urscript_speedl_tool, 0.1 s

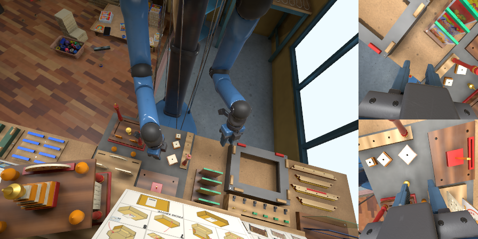R 11 844 246, 16 99 -5, -23 -1 -97, 39. L 331 788 295, 8 97 -24, -95 0 -30, 35. Base. Camera 1822, 11 89 45, 99 -13 0

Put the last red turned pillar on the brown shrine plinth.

speedl(in_tool([0.229, -0.035, -0.002, 0.03, -0.29, 0.04]), a=5) # right
rq_move(149) # right
speedl(in_tool([0.000, 0.000, 0.000, 0.00, 0.00, 0.00]), a=5) # left
rq_move(161) # left
set_base([0.000, 0.000, 0.00])
